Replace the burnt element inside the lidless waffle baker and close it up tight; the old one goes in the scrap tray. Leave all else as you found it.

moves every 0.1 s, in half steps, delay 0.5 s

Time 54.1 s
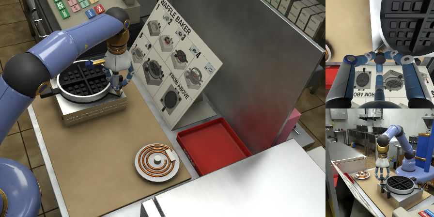C548 R480703454500600500495500600023t500481646i517510646m483509645e438632385

R498498501500386500500i467476473m534485475
R498498501500384500500
R498498501500392500500
R497498500501432502500
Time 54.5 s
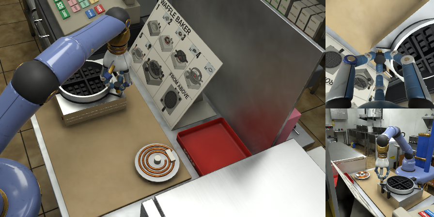C548 R480702454500600500420500561023t500481646i517510646m483509645e442635383

hold
Ri467477473m533485476
hold
Rt500522489i474482482m526488484
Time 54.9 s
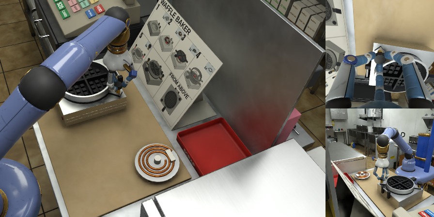C548 R480702455500600499402500479023t500481646i517510646m483509645e446637381

R497498500500502500500t500508497i490493496m510496496
R497498500500504500500t500499500i500500501m499500500
R499500498500508500500t500499500i501500500m499501500
R499500498500518500500t500499499i501501499m499501499
R500500500500554500500t500499499i501501499m499501499e496496501
R500500500500594500500t500496499i504504499m496503500
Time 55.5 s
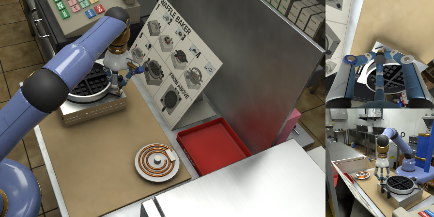C548 R480702455500600500408500460023t500481646i518510646m483509645e447638380

R500500500500612500500t500495500i505504500m495503501
R498498501500614500500i503503500
R500498500500616500500
R502500499500616500500
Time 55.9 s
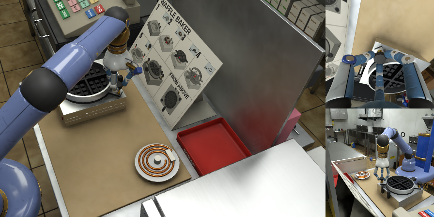C548 R480702454500600500404500472028t500478646i520510647m481511646e447638380

R499500498499614498500
R500498500499614498500
R500498500500616500500i500499500e489496508
R502500499500616500500
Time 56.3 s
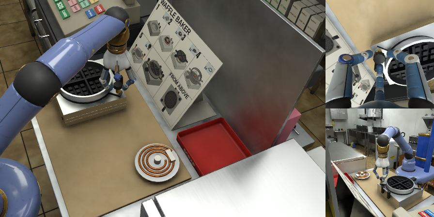C548 R480702455500600500414500552038t500473646i524514647m477513646e443635382

R500500500500616500500
R500498500500616500500
R500498500500614500500
R500500500500614500500
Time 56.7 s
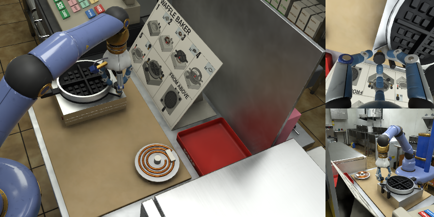C548 R480702455500600500484500599039t500473646i523514647m477513646e439633385

R500500500499614498500
R502500499499616498500
R500498500502616499500
R500498500502616499500
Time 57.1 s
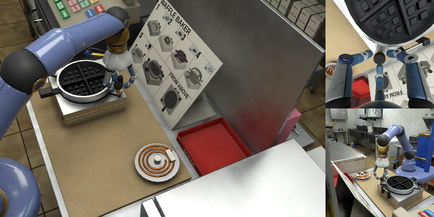C548 R480702455500600500566500575038t500473646i524513647m477513646e436632387

R499500498500614500500
R500500500500614500500
R500498500499614498500
R500498500499614498500e491498509
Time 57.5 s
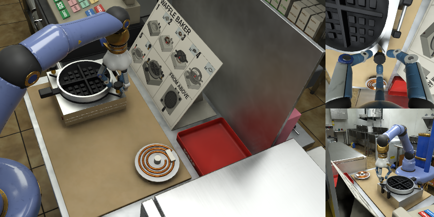C548 R480702455500600500600500499038t500473646i524513647m477514646e432631390

R500500500500616500500
R500500497500608500500
R500500500500566500500
R500500500500524500500
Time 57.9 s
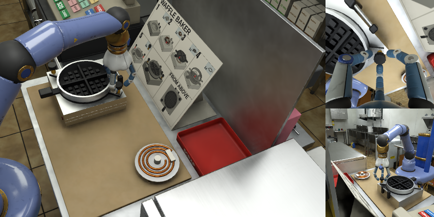C548 R480702455500600500564500423038t500473646i524513647m477514646e428630392

R500500500
hold
Rt500502500i498499500m502499500
Rt500508500i496498500m504498500
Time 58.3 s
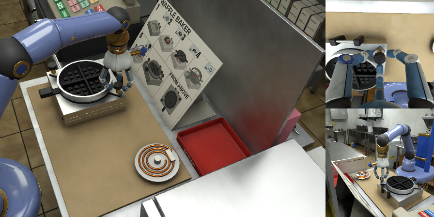C548 R480702455500600500489500401038t500473646i524513647m477514646e426630394

Rt500509500i496498500
Rt500504500i496498500m504498500
R500498500500498500500t500499500i496498500m504498500
Ri496498500m504498500
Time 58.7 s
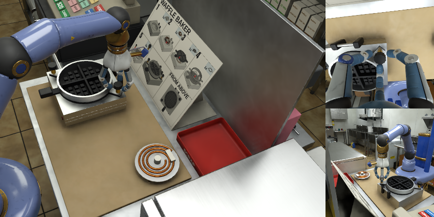C548 R480702455500600500485500401038t500473646i524513647m477514646e426630395

R499500498500496500500t500507498i492495497m507496497
R500500500500492500500t500522489i474485483m525485484
R500500500500482500500t500534479i461478466m538478467
R500498500500444500500t500534476i460477462m540478463
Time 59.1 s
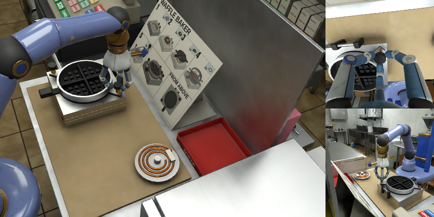C548 R480702455500600500485500401028t500479647i520511647m481511646e426630395

R500498500500406500500t500532479i462477465m539479466
R499496498500388500500
R499496498500384500500t500532478i461476463m540479464
R502496499501386502500t500533478i461475463
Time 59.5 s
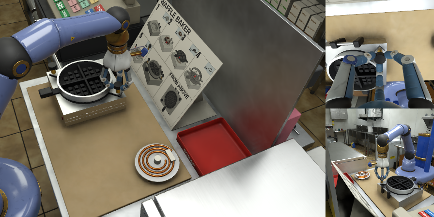C548 R480702455500600500490500400024t500481646i517510646m482510646e426630395

R502496499501384502500
R502496499501386502500
R500498500500386500500
R500498500500384500500
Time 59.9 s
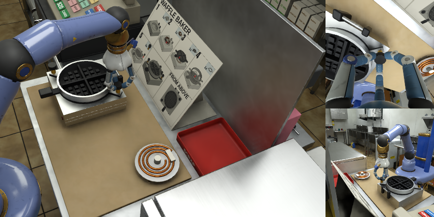C548 R480702455500600500556500417022t500482645i517511646m483509645e428630393

R500496500501384502500
R501498502501384502500e523508484
R501498502500386500500m541480464
R501498502500386500500
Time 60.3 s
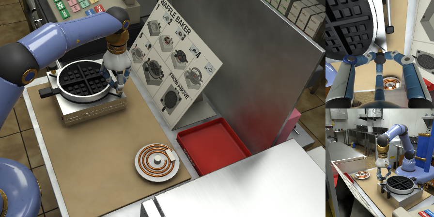C548 R480702454500600500599500488022t500482645i517511646m483509645e431630391

R500498503500384500500
R498498501500384503500
R498498501500384503500
R498498501500384500500
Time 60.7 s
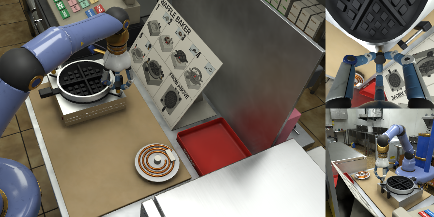C548 R480702454500600500573500569022t500482645i517511646m483509645e434631388

R497498502500386500500
R497498502500384500500
R497498502501384502500e525514487
R496498501500386500500m540481465
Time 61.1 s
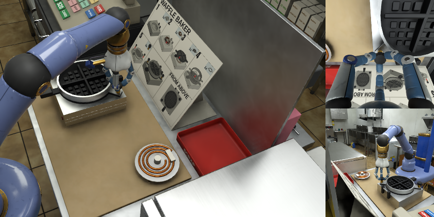C548 R480702454500600500495500600022t500482645i517510646m483509645e438632385

R497498500500386500500
R497498500500384500500
R497498500498392501500
R497498500500432500500
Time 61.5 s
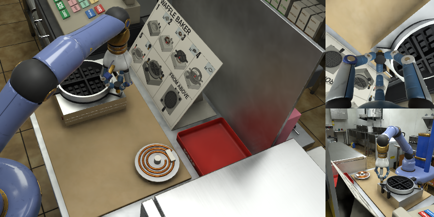C548 R480702454500600500420500560022t500482645i517510646m483509645e441634383

R497498500500476500500
hold
hold
R497498500500504500500t500526484i467481475m533484476
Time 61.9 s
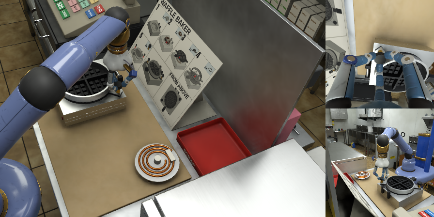C548 R480702455500600500402500479022t500482645i517510646m483510645e446637380

R497498500500506500500t500509496i487493494m513494494
R497498500500508500500t500499500i500500501m500500501
R497498500500516500500t500499500i500501500m499500500
R499500498500554500500t500499500i500501500m498501500
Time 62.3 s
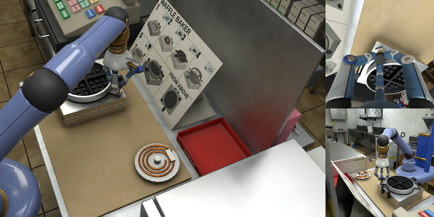C548 R480702455500600500408500460022t500482645i518510646m484510645e447638380

R499500498500594500500t500499499i500502499m498501499
R499500498500612500500t500498499i502502499m497502499e486490508
R499500498500616500500t500498499i502502499
R500500500500616500500m498501500
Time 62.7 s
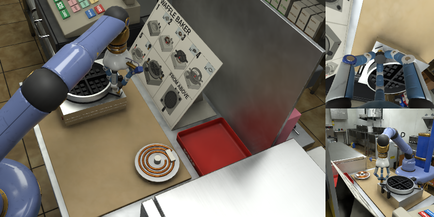C548 R480702455500600500407500464026t500479646i520510647m483510646e447638380

R500498500500616500500
R500498500500616500500t500499501i501501501m498501501
R500500500500614500500t500498501i501501501
R500500500500614500500m498501501
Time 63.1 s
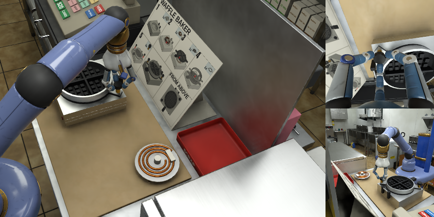C548 R480702454500600500405500532031t500477645i521512646m480512645e444636381

R500498500500616500500t500498501i501500500
R500498500500616500500
R500500500500616500500
R502500499500614500500m499500500e489496508
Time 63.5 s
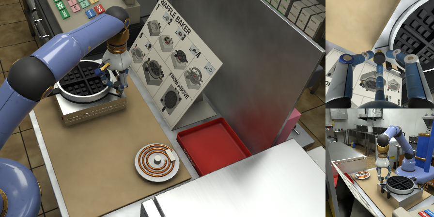C548 R480702454500600500463500593034t500475645i522513646m479513646e440633384

R500498500499614498500
R500498500499616498500
R500498500500616500500
R502500499502616499500
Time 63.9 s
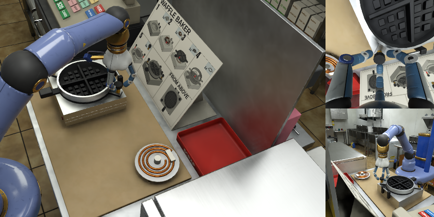C548 R480702455500600500548500588037t500473647i523513646m477513646e436632387

R500500500499616498500
R497500500500616500500
R500500500500614500500
R502498499499614498500
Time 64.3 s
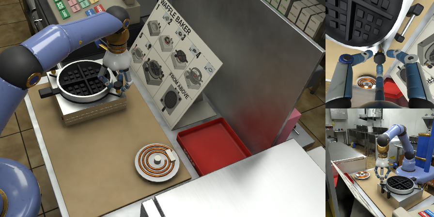C548 R480702455500600500598500521038t500473647i523513646m477513646e433631389

R500498500499616498500e489498508
R499498498499616498500
R500500497500608500500
R498500501502568499500
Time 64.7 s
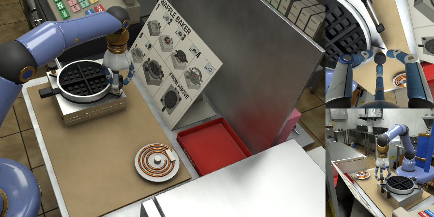C548 R480702455500600500579500438038t500473647i523513646m477513646e429630392

hold
hold
hold
Rt500503500i498499500m502499500
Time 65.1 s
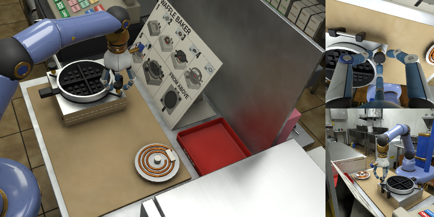C548 R480702454500600500505500400038t500473647i523513646m477513646e427630394

Rt500505500i496498500m504498500
R502500499t500505500
R502500499498498501500t500505500i496498500m504498500
Rt500505500i496498500m504498500
R500500500500496500500t500501500i496498500m504498500
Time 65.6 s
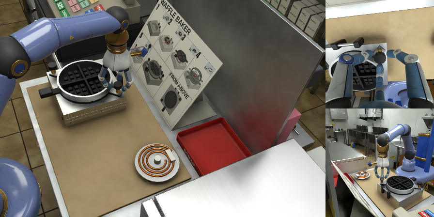C548 R480702455500600500485500401038t500473647i523513646m477513646e425629395

R500498500500492500500t500507497i492496497m507496497
R500500500500482500500t500521489i476486484m524486485
R500500500500444500500t500532480i464479470m536480471
R499498498500406500500i466479471
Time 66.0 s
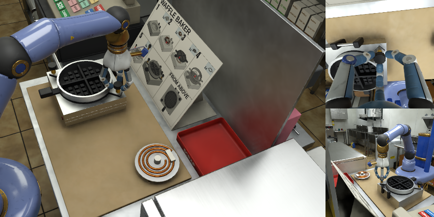C548 R480702455500600500486500401029t500478647i519511647m481511646e426630395

R499498498500388500500
R499498498501386502500t500530481i466479471m536480470
R499496498501384502500t500531480i464478469m537479469
R500496497500384500500m538479468
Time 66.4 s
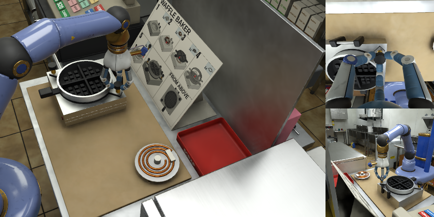C548 R480702455500600500498500400024t500481646i517510646m482510646e426630395

R502498499500386500500t500532479i464477468
R500498500501384502500
R500498500501384502500e520506483
R500498500500384500500
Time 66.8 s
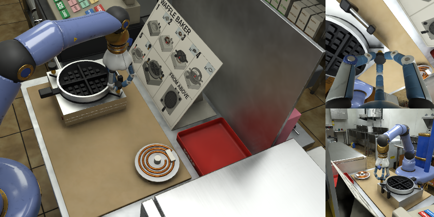C548 R480702455500600500572500431023t500481646i516510645m483510645e428630393

R502498499500386500500
R500498500501386502500
R500498500501384502500
R501498502500384500500
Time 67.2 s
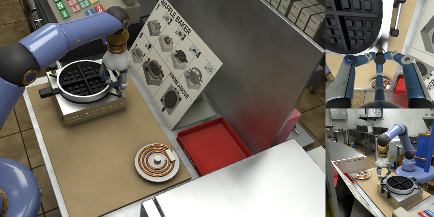C548 R480702455500600500599500510023t500481646i516510645m483510645e431630390

R501498502500384500500
R500498503500386500500
R498498501500386500500e524510488
R498498501500386500500
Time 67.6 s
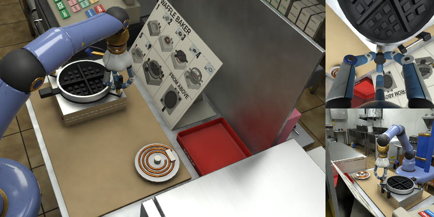C548 R480702454500600500557500582023t500481646i516510645m483510645e435631387

R498498501498384501500t500531480i464478469
R498498501498384501500
R498498501501386502500
R497498502501386502500
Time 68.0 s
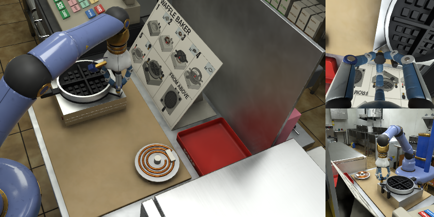C548 R480702454500600500474500597022t500481646i517510645m483510645e438633385

R497498502500384500500
R497498502500392500500
R497498500500432500500
hold
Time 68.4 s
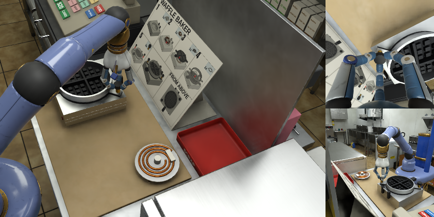C548 R480702454500600500409500542023t500481646i517510645m483510645e443635382

R497498500500496500500
hold
hold
R497498500500504500500t500524486i471483479m530483479
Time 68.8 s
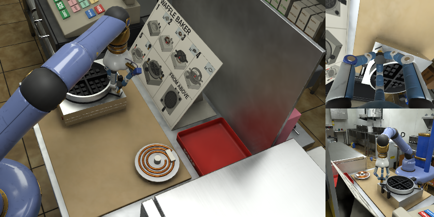C548 R480702454500600500406500465022t500481646i517509645m483510645e447638380

R497498500500506500500t500509497i489493495m511494495
R497498500500508500500t500499500i500500501m500500501
R498500501500516500500t500499500i501501500m499500500
R498500501500554500500t500499499i501501499m499501499e498498504
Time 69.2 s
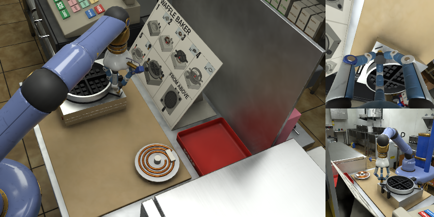C548 R480702454500600500408500460022t500481646i517509645m483510645e447638380

R498500501500594500500t500499499i501502499m498501499
R500500500500612500500t500496500i502503500m496502500
R499500498500616500500t500495500i503504500m495502501
R499500498500616500500
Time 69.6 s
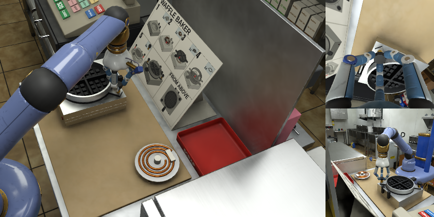C548 R480702454501600500407501464026t500479647i519509647m482510646e447638380

R500498500500616500500t500498500i502501500
R500498500500616500500
R500498500500614500500
R500500500500614500500
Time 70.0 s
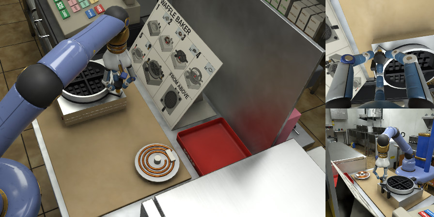C548 R480702455500600500405500532032t500476646i521512646m480512646e444636381

R500500500500616500500
R502498499500616500500
R502498499500614500500e489496508
R500500500500616500500
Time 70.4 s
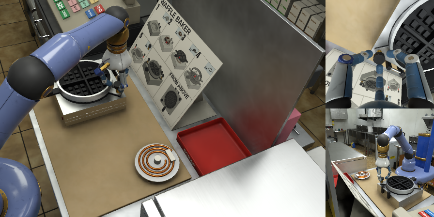C548 R480702455500600500464500593038t500473646i523513646m477513646e440633384

R500500500500616500500
R500498500499614498500
R502498499499616498500
R500500500500616500500
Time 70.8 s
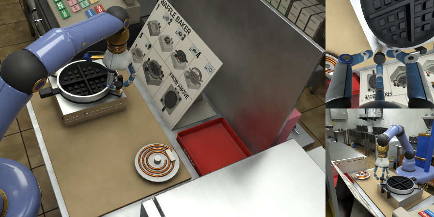C548 R480702455500600500547500588038t500473646i523513646m477513646e436632387

R500500500500614500500
R500500500499614498500
R500498500499614498500
R499498498500614497500
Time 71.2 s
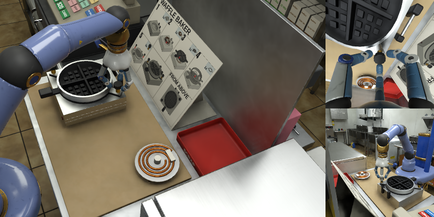C548 R480702455500600500598500520038t500473646i523513646m477513646e433631389

R499500498502616499500e489498505
R500500500500616500500
R502498499500608500500
R500498500499566498500
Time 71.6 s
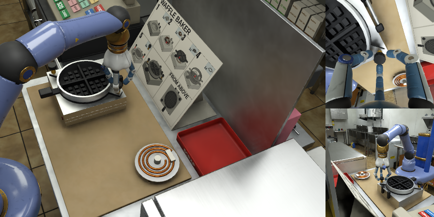C548 R480702455500600500579500439038t500473646i523513646m477513646e429630392

R499500498499524498500
R500500500
hold
Rt500502500i499500500m502499500
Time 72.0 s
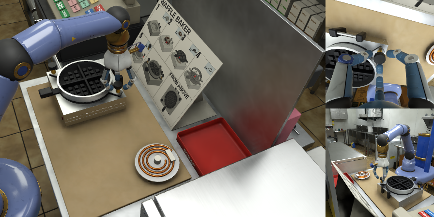C548 R480702455500600500505500400038t500473646i523513646m477513646e427630394

Rt500507500i494497500m504498500
R500500500500498500500t500504500i492496500
Rt500504500i497498500m504498500
R500500500500498500500t500504500i499500500m504498500
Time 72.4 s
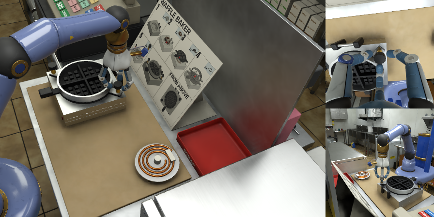C548 R480702455500600500484500401038t500473646i523513646m477513646e425630395

R500500500i501501500m504498500
R500500500500496500500t500502499i494497498m505497498
R502500499500492500500t500509496i485491493m514492493
R502500499500482500500t500512494i481489490m517490490
R500500500501444502500i483490491
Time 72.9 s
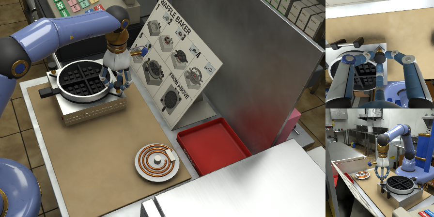C548 R480702455500600500485500401028t500478646i519511647m480511647e425630395

R498500501501406502500t500512494i485490491m518492490
R500500500500388500500t500513494i484489491m519492490
R500498500500386500500t500514493i481487489m521490488
R500498500500386500500t500516492i479486487m523489487
